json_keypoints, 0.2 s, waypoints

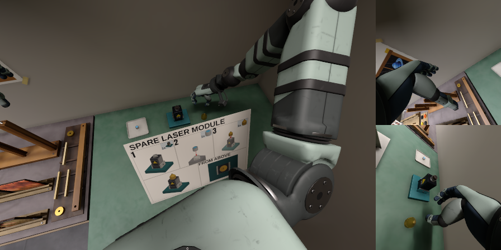R 465 -292 124, -1 1 -100, 75 66 0, 38, tips 13 14 104, 20 64 105, 5 65 105, -9 34 53. L 524 212 426, 0 0 -100, -100 0 0, 81, tips 13 10 103, 18 -89 104, 3 -89 105, -11 -90 102. Base. Head -29 60. Camera 112 -34 684, 43 -24 -87, -48 -88 0
{"right": {"points": [466.0, -293.7, 243.7, 443.3, -311.6, 123.7, 486.6, -273.2, 123.7], "thumb": [12.6, 14.0, 104.2], "index": [20.1, 64.1, 105.0], "middle": [4.8, 64.7, 105.2], "ring": [-8.5, 34.5, 53.3]}, "left": {"points": [524.1, 211.7, 545.7, 473.5, 211.9, 425.8, 574.1, 211.9, 425.6], "thumb": [12.6, 10.3, 103.3], "index": [17.7, -89.0, 104.3], "middle": [3.4, -89.5, 105.3], "ring": [-10.5, -90.1, 102.1]}, "base": [0.0, 0.0, 0.000], "head": [-0.498, 1.051]}

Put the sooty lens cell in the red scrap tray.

{"right": {"points": [475.4, -269.1, 265.0, 448.9, -281.5, 145.1, 499.9, -253.5, 145.0], "thumb": [12.7, 13.8, 104.2], "index": [20.0, 64.3, 104.9], "middle": [4.8, 64.9, 105.1], "ring": [-8.0, 34.0, 54.7]}, "left": {"points": [524.2, 212.1, 545.7, 473.7, 212.0, 425.8, 574.3, 212.0, 425.6]}, "base": [-0.1, 0.0, 0.000]}
